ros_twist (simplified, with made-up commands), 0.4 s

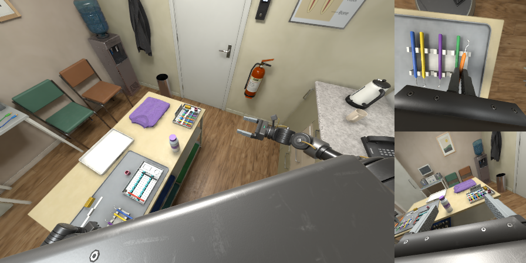R 478 -378 298, 69 71 -16, 70 -70 -14, 110. L 175 457 58, -13 -12 -98, -68 74 0, 7. Base. Camera 119 -19 881, 54 -15 -83, -26 -96 0

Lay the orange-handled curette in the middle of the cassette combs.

right_twist: {linear: {x: 0.000, y: 0.000, z: 0.000}, angular: {x: 0.00, y: 0.00, z: 0.00}}
right_gripper: {position: 0.110}
left_twist: {linear: {x: 0.093, y: -0.083, z: 0.038}, angular: {x: 0.02, y: 0.00, z: -1.29}}
left_gripper: {position: 0.000}
cmd_vel: {linear: {x: 0.000, y: 0.000}, angular: {z: 0.000}}
